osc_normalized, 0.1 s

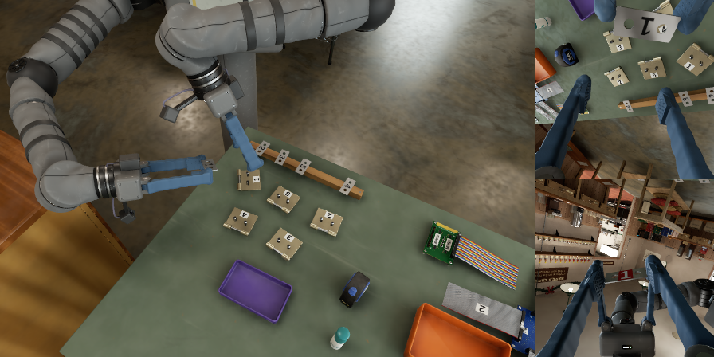R 576 -36 247, -26 95 -18, -85 -32 -43, 54. L 542 56 262, 21 34 -92, -88 -33 -33, 84. Camera 1015 89 826, -58 1 -81, 3 100 0

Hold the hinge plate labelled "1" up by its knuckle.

[-0.025, -0.087, -0.059, 0.021, -0.098, -0.029, 0.23, -0.055, -0.022, -0.116, -0.091, 0.030, -0.053, -0.36]
